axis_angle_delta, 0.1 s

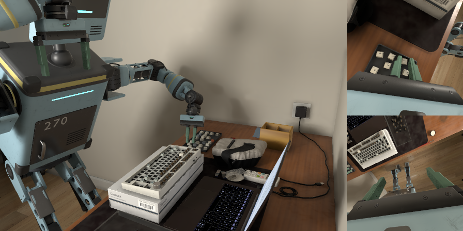R 400 -149 1216, 1 0 -100, 0 -100 0, 110. L 374 454 788, 20 -45 -87, -91 -40 0, 19. Base. Camera 1073 -561 1319, -59 75 -31, 79 61 -2

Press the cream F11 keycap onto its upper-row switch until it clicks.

right position: 0.0 0.0 0.0
left position: 0.0 0.0 0.0
base: 0.0 0.0 0.0
